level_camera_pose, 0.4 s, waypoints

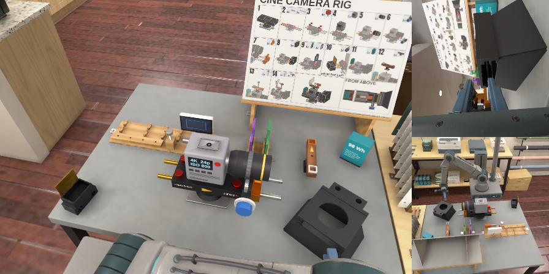R 278 702 294, 8 0 100, 1 100 0, 24. Base. Camera 795, -2 71 71, 100 2 0
R570675323508500600501600500024 B500500500

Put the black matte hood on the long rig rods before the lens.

R571675338507500600499600500024
